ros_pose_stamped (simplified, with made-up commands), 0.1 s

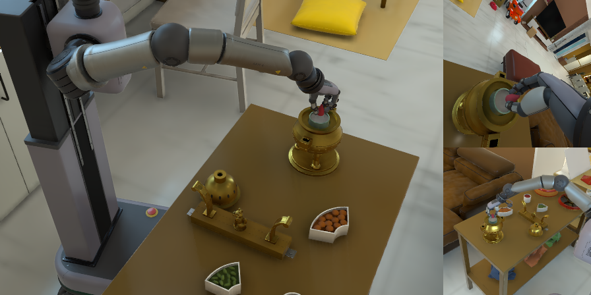R 654 13 179, 0 1 -100, 77 64 0, 13, tips 12 25 104, 20 50 105, 6 52 105, -8 35 51. Base. Camera 670 -1101 1071, -18 70 -69, 97 24 -1
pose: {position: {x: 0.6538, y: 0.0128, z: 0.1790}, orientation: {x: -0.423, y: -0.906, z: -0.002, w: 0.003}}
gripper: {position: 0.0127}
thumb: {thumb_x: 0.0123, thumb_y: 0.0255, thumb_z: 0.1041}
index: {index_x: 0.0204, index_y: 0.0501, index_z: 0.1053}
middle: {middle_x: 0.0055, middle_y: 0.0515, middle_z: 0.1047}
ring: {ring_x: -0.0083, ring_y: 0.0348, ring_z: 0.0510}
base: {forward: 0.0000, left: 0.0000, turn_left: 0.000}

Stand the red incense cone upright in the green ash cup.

pose: {position: {x: 0.6539, y: 0.0128, z: 0.1786}, orientation: {x: -0.423, y: -0.906, z: -0.003, w: 0.000}}
gripper: {position: 0.0000}
thumb: {thumb_x: 0.0132, thumb_y: 0.0297, thumb_z: 0.1030}
index: {index_x: 0.0200, index_y: 0.0480, index_z: 0.1050}
middle: {middle_x: 0.0053, middle_y: 0.0499, middle_z: 0.1041}
ring: {ring_x: -0.0083, ring_y: 0.0344, ring_z: 0.0513}
base: {forward: -0.0001, left: -0.0002, turn_left: 0.000}
